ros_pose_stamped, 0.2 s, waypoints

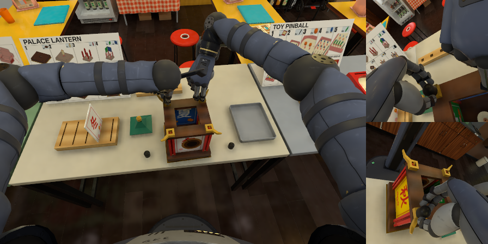R 560 -71 217, 0 0 -100, -91 42 0, 17, tips 15 30 124, 24 63 126, 6 61 125, -10 42 56, -22 42 51. L 542 59 218, 0 0 -100, -95 -32 0, 18, tips 15 -30 124, 24 -63 125, 6 -63 125, -10 -43 56, -22 -42 51. Base. Head 0 56. Camera 121 0 693, 56 0 -83, 0 -100 0
right_pose: {position: {x: 0.5604, y: -0.0706, z: 0.2174}, orientation: {x: -0.536, y: 0.844, z: 0.000, w: 0.001}}
right_gripper: {position: 0.0174}
right_thumb: {thumb_x: 0.0148, thumb_y: 0.0299, thumb_z: 0.1241}
right_index: {index_x: 0.0241, index_y: 0.0634, index_z: 0.1257}
right_middle: {middle_x: 0.0055, middle_y: 0.0612, middle_z: 0.1252}
right_ring: {ring_x: -0.0096, ring_y: 0.0424, ring_z: 0.0558}
right_little: {little_x: -0.0218, little_y: 0.0417, little_z: 0.0508}
left_pose: {position: {x: 0.5423, y: 0.0588, z: 0.2183}, orientation: {x: -0.813, y: 0.582, z: -0.002, w: 0.000}}
left_gripper: {position: 0.0181}
left_thumb: {thumb_x: 0.0149, thumb_y: -0.0300, thumb_z: 0.1243}
left_index: {index_x: 0.0237, index_y: -0.0631, index_z: 0.1253}
left_middle: {middle_x: 0.0062, middle_y: -0.0632, middle_z: 0.1254}
left_ring: {ring_x: -0.0099, ring_y: -0.0435, ring_z: 0.0561}
left_little: {little_x: -0.0218, little_y: -0.0416, little_z: 0.0506}
base: {forward: 0.0000, left: 0.0000, turn_left: 0.000}
head: {pan: -0.002, tilt: 0.978}

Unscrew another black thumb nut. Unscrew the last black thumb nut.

right_pose: {position: {x: 0.5602, y: -0.0709, z: 0.2162}, orientation: {x: -0.412, y: 0.911, z: 0.000, w: 0.000}}
right_gripper: {position: 0.0191}
right_thumb: {thumb_x: 0.0148, thumb_y: 0.0278, thumb_z: 0.1242}
right_index: {index_x: 0.0241, index_y: 0.0653, index_z: 0.1257}
right_middle: {middle_x: 0.0055, middle_y: 0.0626, middle_z: 0.1252}
right_ring: {ring_x: -0.0097, ring_y: 0.0421, ring_z: 0.0558}
right_little: {little_x: -0.0215, little_y: 0.0417, little_z: 0.0507}
left_pose: {position: {x: 0.5423, y: 0.0589, z: 0.2187}, orientation: {x: -0.721, y: 0.693, z: -0.002, w: 0.000}}
left_gripper: {position: 0.0197}
left_thumb: {thumb_x: 0.0150, thumb_y: -0.0285, thumb_z: 0.1243}
left_index: {index_x: 0.0238, index_y: -0.0651, index_z: 0.1253}
left_middle: {middle_x: 0.0062, middle_y: -0.0652, middle_z: 0.1254}
left_ring: {ring_x: -0.0101, ring_y: -0.0430, ring_z: 0.0560}
left_little: {little_x: -0.0215, little_y: -0.0417, little_z: 0.0505}
